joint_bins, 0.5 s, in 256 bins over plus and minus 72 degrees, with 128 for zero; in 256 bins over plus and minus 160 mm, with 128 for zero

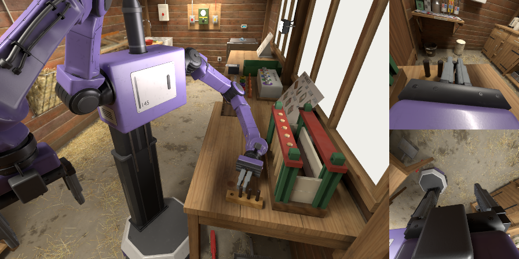R joints 158 -13 -48 115 48 -73 -38, 366 -459 328, 0 0 -100, 0 -100 0, 94. L joints 36 45 111 89 144 39 -120, 500 39 72, 22 -96 -17, -97 -23 0, 11. Torso joints 834. Base. Camera 710 -461 638, -55 64 -53, 76 65 -2

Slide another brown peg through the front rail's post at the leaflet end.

128 128 128 128 128 128 128 255 133 133 127 136 127 124 137 0 128 128 128 128
